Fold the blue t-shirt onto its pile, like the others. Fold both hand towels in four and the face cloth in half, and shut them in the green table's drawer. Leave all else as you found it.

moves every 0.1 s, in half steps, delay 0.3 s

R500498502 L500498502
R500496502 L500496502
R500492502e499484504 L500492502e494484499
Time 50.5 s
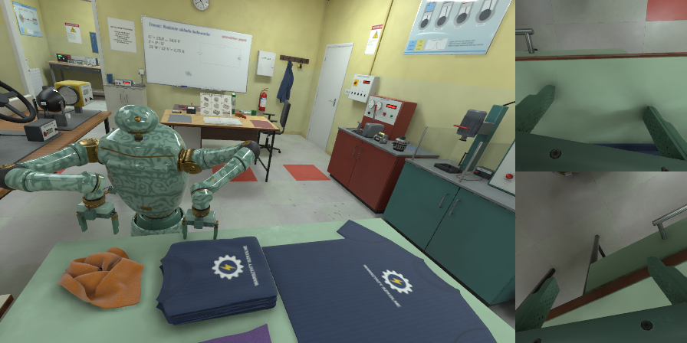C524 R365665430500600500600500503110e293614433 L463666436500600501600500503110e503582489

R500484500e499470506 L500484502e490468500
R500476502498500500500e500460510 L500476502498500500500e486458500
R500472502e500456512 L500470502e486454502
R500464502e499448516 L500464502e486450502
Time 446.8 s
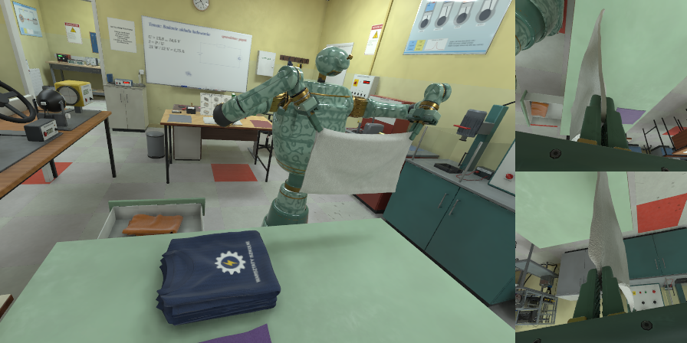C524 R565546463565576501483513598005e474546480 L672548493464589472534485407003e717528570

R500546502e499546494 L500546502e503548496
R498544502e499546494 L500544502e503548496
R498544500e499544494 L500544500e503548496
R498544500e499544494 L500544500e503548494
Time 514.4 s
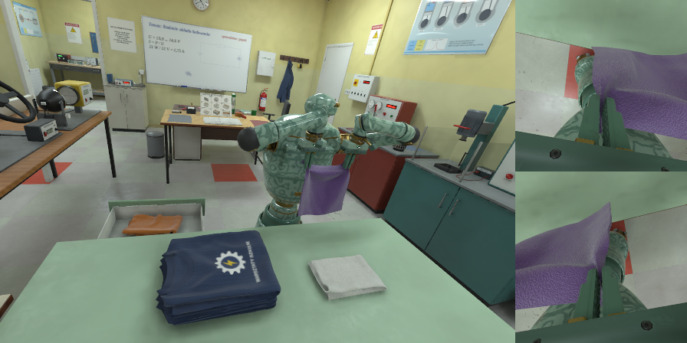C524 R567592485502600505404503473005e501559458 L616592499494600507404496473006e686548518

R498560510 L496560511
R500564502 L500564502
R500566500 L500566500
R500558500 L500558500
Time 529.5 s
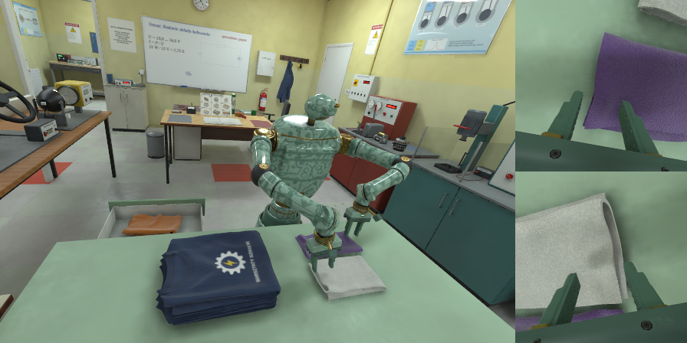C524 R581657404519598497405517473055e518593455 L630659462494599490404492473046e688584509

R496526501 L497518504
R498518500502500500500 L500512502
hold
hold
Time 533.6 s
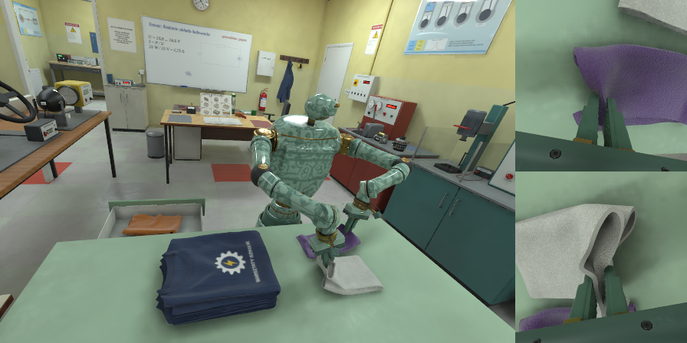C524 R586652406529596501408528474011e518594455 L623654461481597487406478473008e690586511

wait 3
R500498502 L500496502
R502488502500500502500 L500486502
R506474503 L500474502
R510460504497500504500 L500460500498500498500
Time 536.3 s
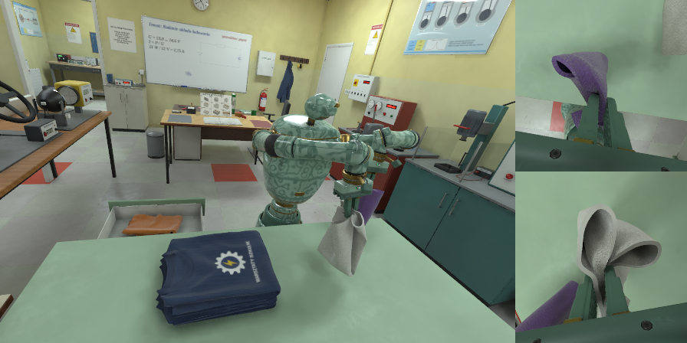C524 R592601410517598494405515473011e527561457 L627598463493599487404490473008e687551516

R503490521 L528490517498500498500
R504490525 L533490518
R503490529498500500500 L537490519
R505490531 L541492521
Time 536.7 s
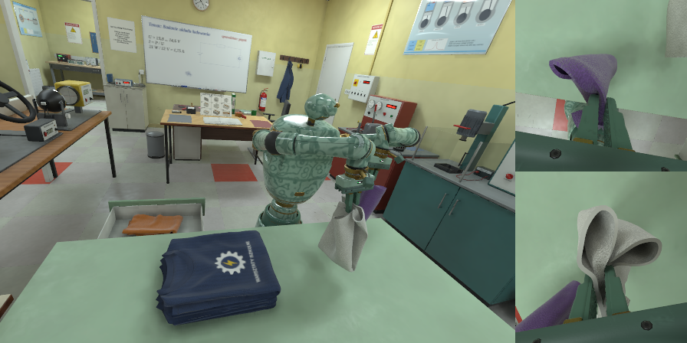C524 R593598413516598493405514473011e527559458 L631595466494599487404491473008e689550519

R504492533 L545492524
R504494537 L550494527498500500500
R505494541500500500500 L554494528
R507492544 L558494530
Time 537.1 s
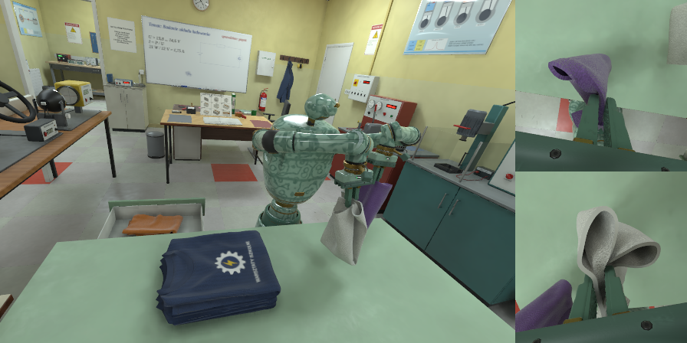C524 R594596419517598492405514473011e524558458 L639594469495599486404491473008e694550526

R504494545498500500500 L562494531
R504496547 L566496532
R504496549 L568496532498498498500
R506496550 L569496534
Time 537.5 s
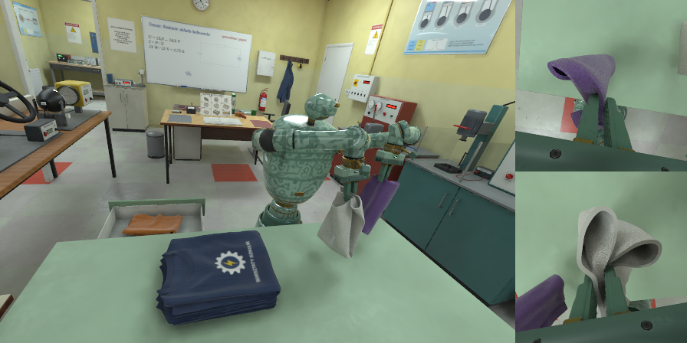C524 R596595427517598492405514473011e521557458 L650592475495599485404491473008e700552536

R506496550 L569496534
R505498543 L558498528
R503498531500500500500 L543498522
R499498516 L522498512
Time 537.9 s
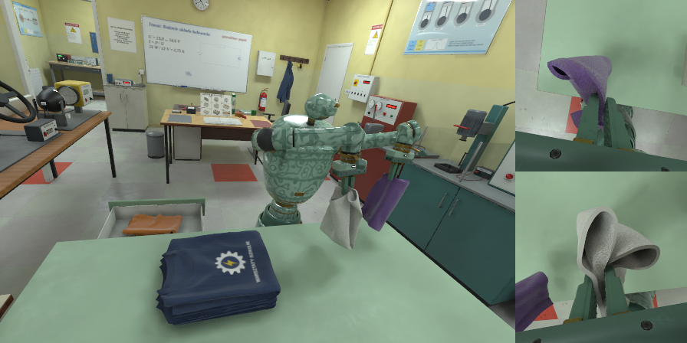C524 R597594437517598491405514473011e519557458 L664592482495599484404491473008e706556548

R499498506
L500498500
hold
hold
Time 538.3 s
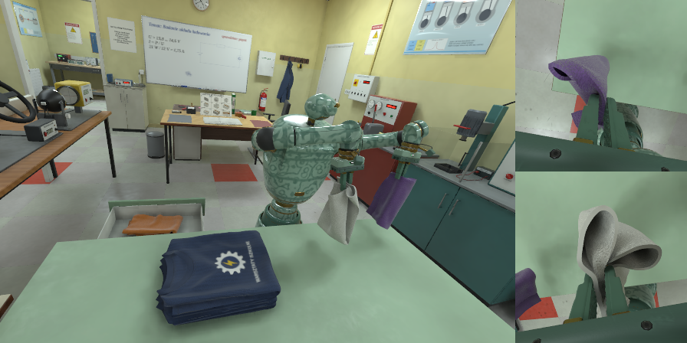C524 R597594444517598491405514473011e519556458 L674592486495599484404491473008e708560556

hold
hold
hold
hold
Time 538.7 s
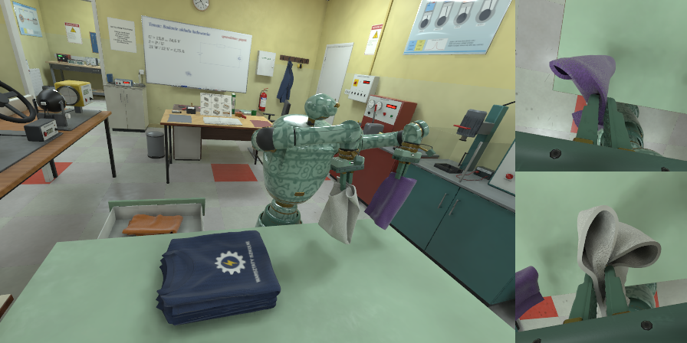C524 R597594444517598491405514473011e519556458 L674592486495599484404491473008e708559556

hold
hold
hold
hold
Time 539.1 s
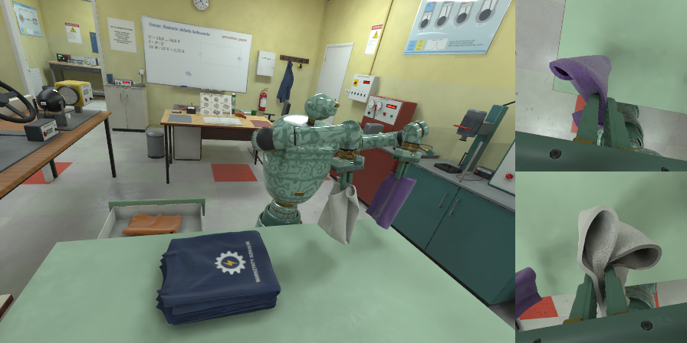C524 R597594444517598491405514473011e519556458 L674592486495599484404491473008e708559556

hold
hold
hold
hold
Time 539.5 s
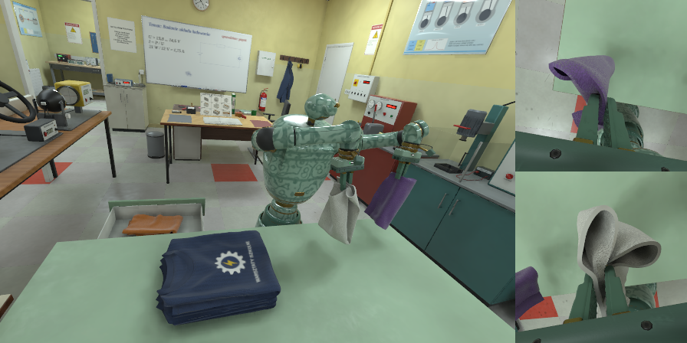C524 R597594444517598491405514473011e519556458 L674592486495599484404491473008e708559556

hold
hold
hold
hold
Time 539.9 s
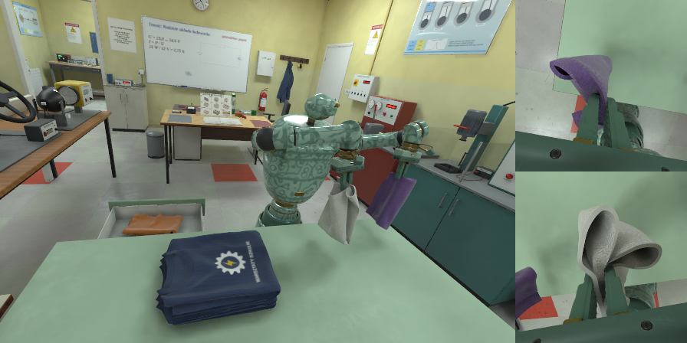C524 R597594444517598491405514473011e519556458 L674592486495599484404491473008e708559556

hold
hold
hold
hold
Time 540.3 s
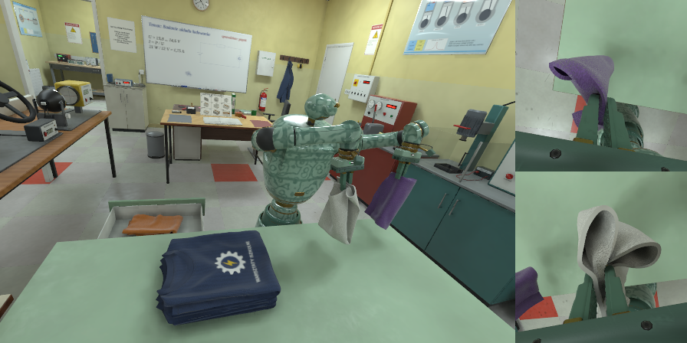C524 R597594444517598491405514473011e519556458 L674592486495599484404491473008e708559556

hold
hold
hold
hold
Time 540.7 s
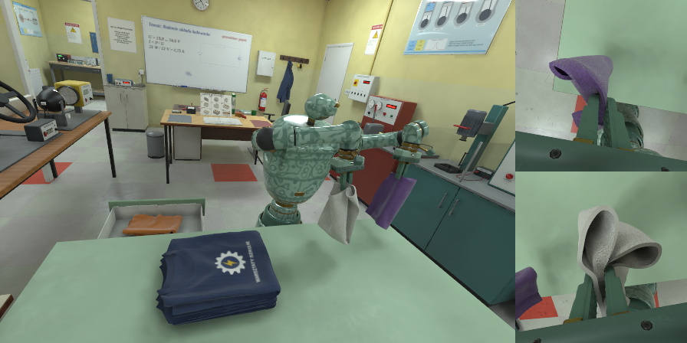C524 R597594444517598491405514473011e519556458 L674592486495599484404491473008e708559556

hold
hold
hold
hold
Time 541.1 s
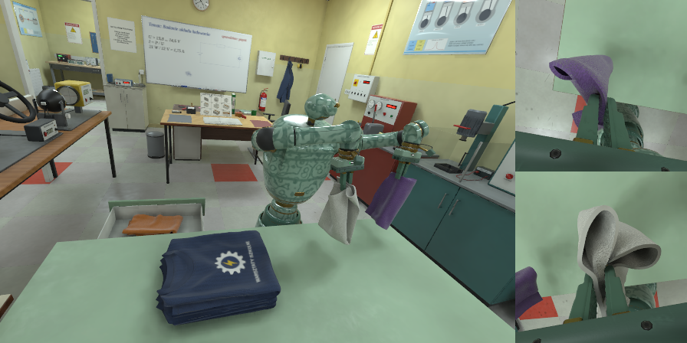C524 R597594444517598491405514473011e519556458 L674592486495599484404491473008e708559556

hold
hold
hold
hold
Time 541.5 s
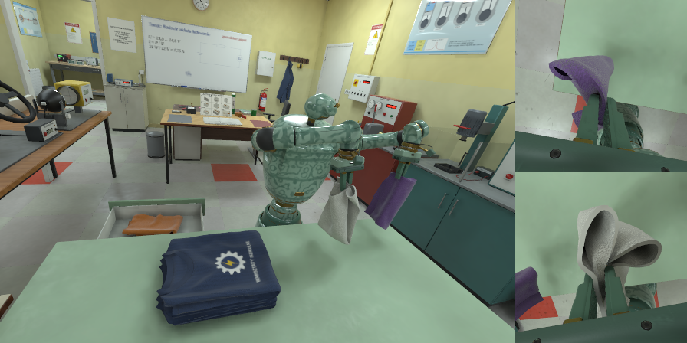C524 R597594444517598491405514473011e519556458 L674592486495599484404491473008e708559556

hold
hold
hold
hold
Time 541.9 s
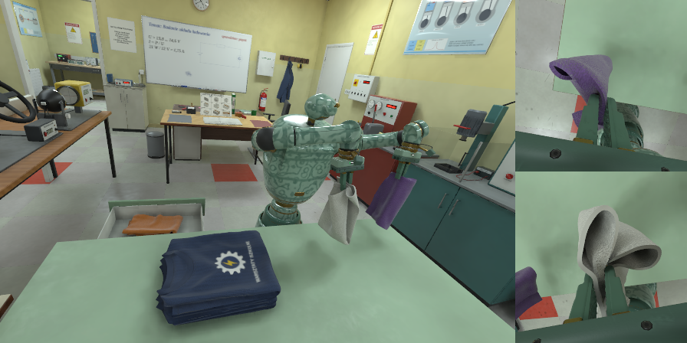C524 R597594444517598491405514473011e519556458 L674592486495599484404491473008e708559556

hold
hold
hold
B499499500
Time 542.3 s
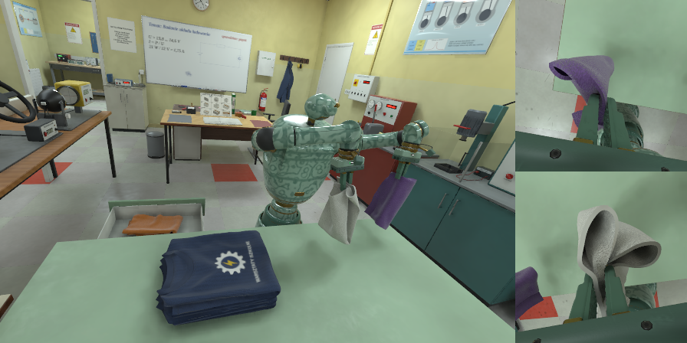C524 R597594444517598491405514473011e519556458 L674592486495599484404491473008e708559556

B494496500
B488490500
B482483500
R495498503498500500500 B476478501
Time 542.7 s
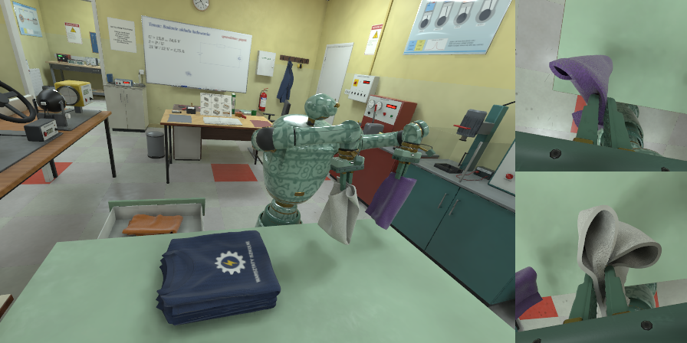C524 R597594444517598491405514473011e518556458 L674592486495599485404491473008e708559556

B470473501
R497498504 B464468500
L497498504 B460465500
R495496503 B457462500
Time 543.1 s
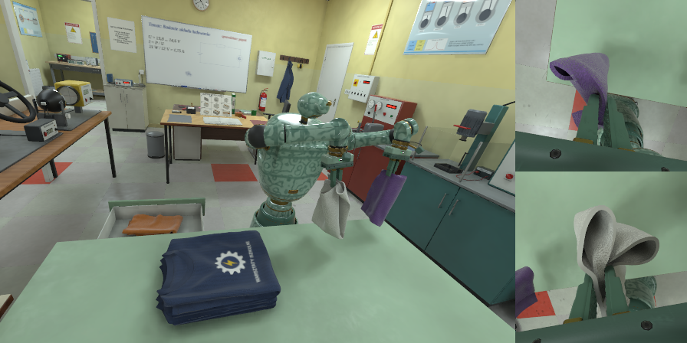C524 R588595450517598490405514473011e511556463 L664592492495599485404491473008e700559561

B456460501
B454458501
B454458500
B455460500
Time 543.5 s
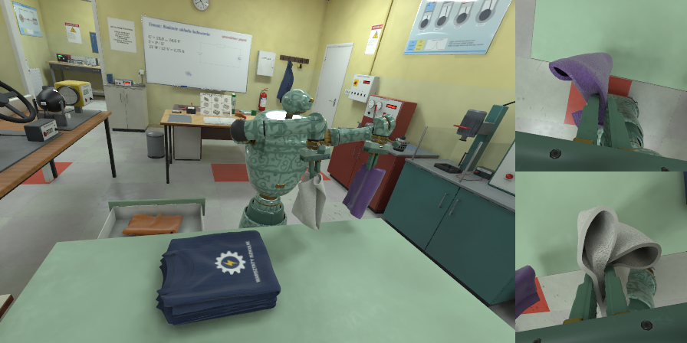C524 R568594462517598490405514472011e492556475 L645592505495599484404491473008e681559573

B457462501
B460464501
B464467500
B469472500
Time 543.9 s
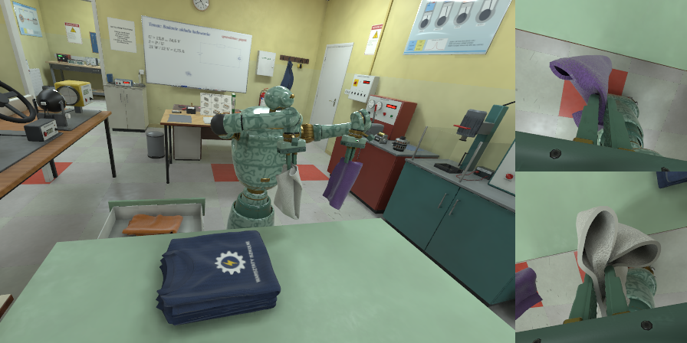C524 R546594476517598490405514472011e470556488 L623592519496599484404491473008e660559587

B474477500
B480483500
B487489500
B494494500
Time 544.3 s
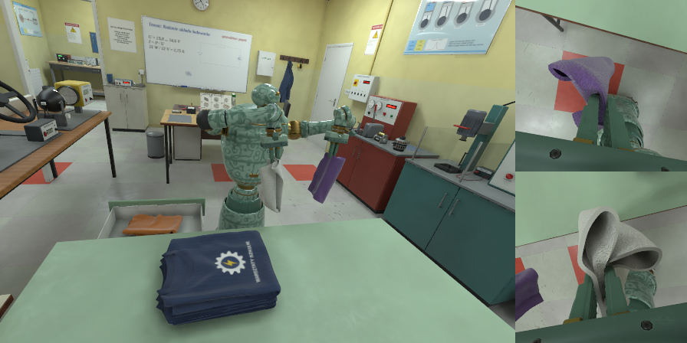C524 R530594487517598490405514472011e453556499 L606591529496599484404491472008e642559598

B499495500
B500491500
B499485500
B499477500
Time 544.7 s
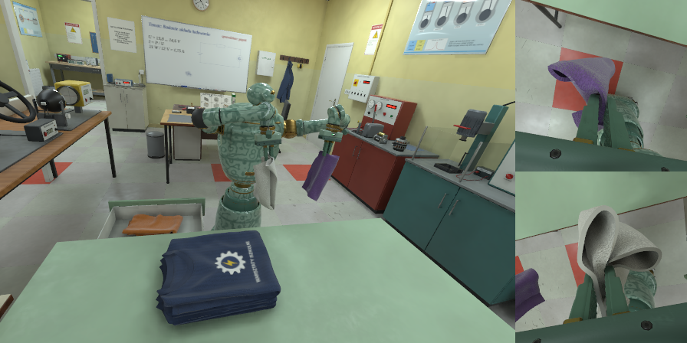C524 R525594490517598490405514472011e446556504 L601592533496599484404491472008e635559603

B499470501
B499463501
B498457500
B498451500
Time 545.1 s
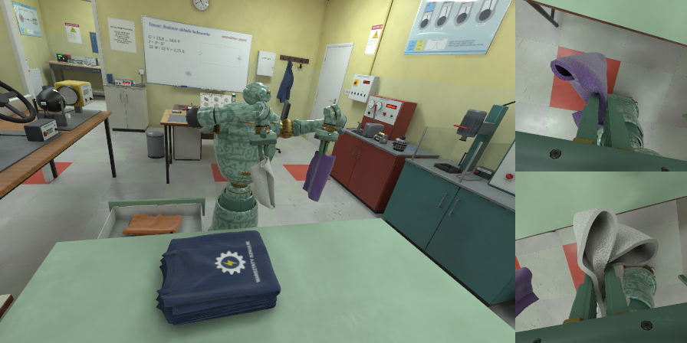C524 R518594488517598490405514472011e440556502 L594592531495599484404491472008e629559601

B497445500
B497441500
B497438500
B497435501
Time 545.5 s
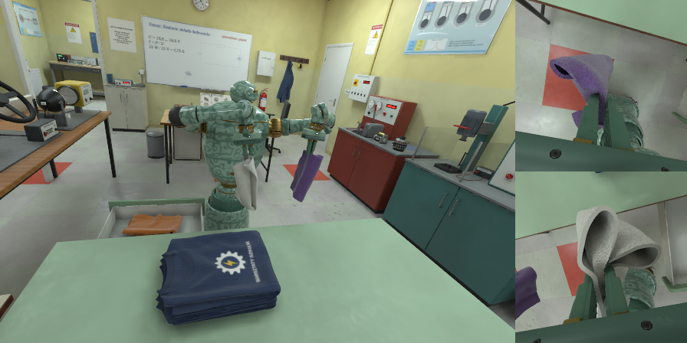C524 R499594484517598490405514472011e423556498 L575592527495599484404491472008e612559597

B497432501
B497431500
B497431500
B497432500
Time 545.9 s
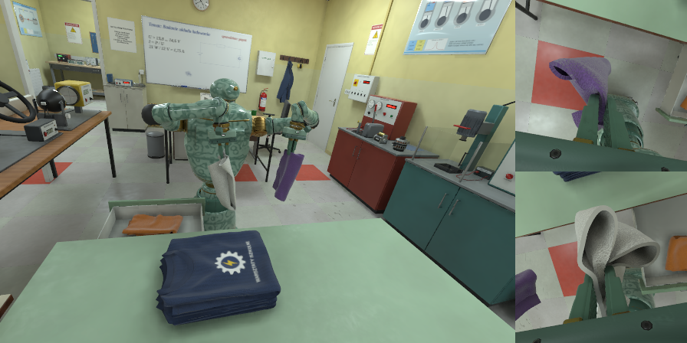C524 R473594477517598490405514472011e398556492 L549592521495599484404491472008e587559591

B496433500
B496435500
B497438500
B498442500
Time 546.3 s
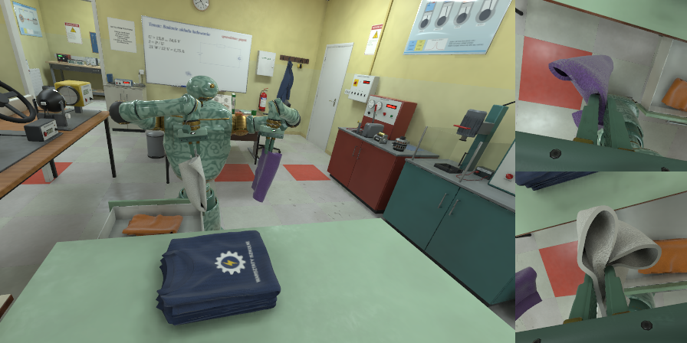C524 R445594471517598490405514472011e369556485 L521592514496599484404491472008e558559584

B498446501
B498451501
B498457500
B498464500
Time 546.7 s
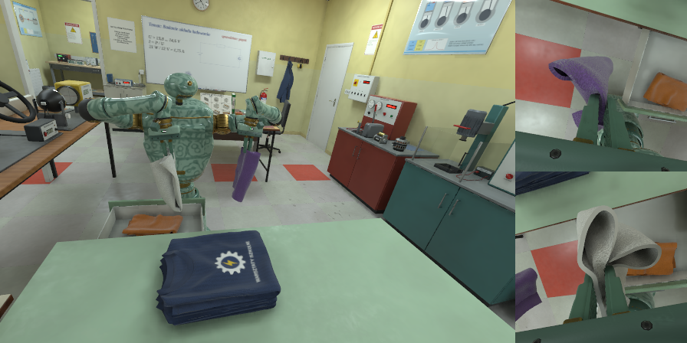C524 R420594465517598490405514472011e344556479 L496592508496599484404491472008e533559578

B498471500
B499478500
B499485500
B499492500
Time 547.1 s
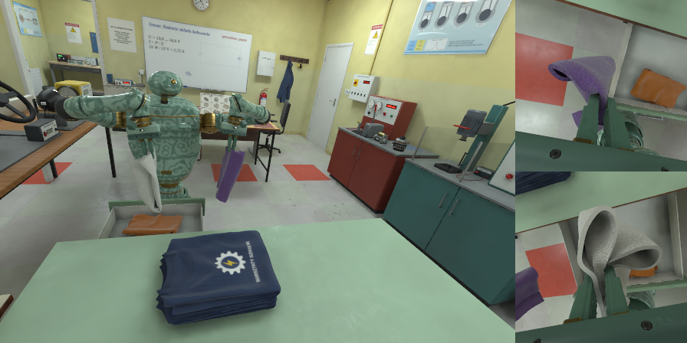C524 R403594461517598490405514472011e326556474 L479592504496599484404491472008e514559574

hold
hold
hold
hold
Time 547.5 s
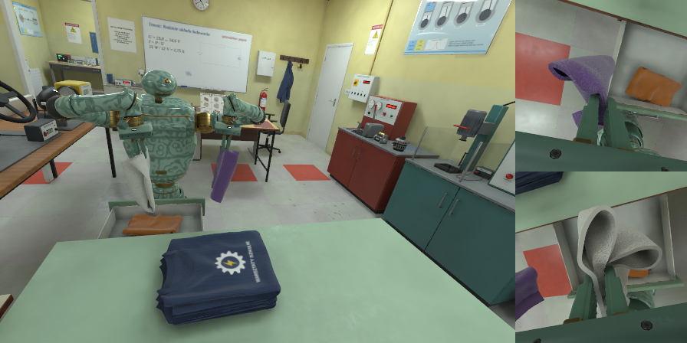C524 R398594460517598490405514472011e319556473 L474592503496599484404491472008e508559573

hold
hold
hold
hold
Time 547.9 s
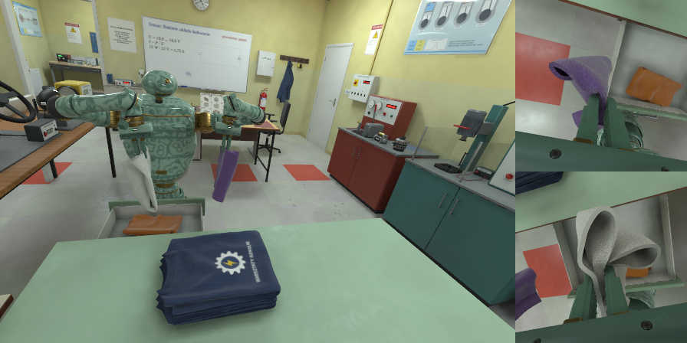C524 R398594460517598490405514472011e319556473 L474592503496599484404491472008e508559573

hold
hold
hold
hold
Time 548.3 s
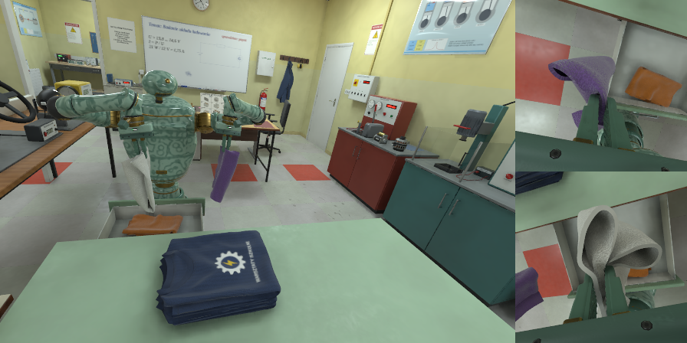C524 R398594460517598490405514472011e319556473 L474592503496599484404491472008e508559573

hold
hold
hold
hold
